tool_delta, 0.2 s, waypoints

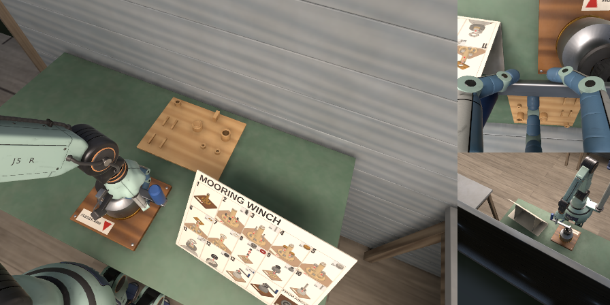R -209 661 265, 10 99 7, -59 0 81, 36, tips 0 -29 145, 26 13 147, -18 10 145. Base. Camera 867, 3 86 51, 100 -4 0

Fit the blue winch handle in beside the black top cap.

R501502499504499499485t500503499i492501498m514493493 B500500500
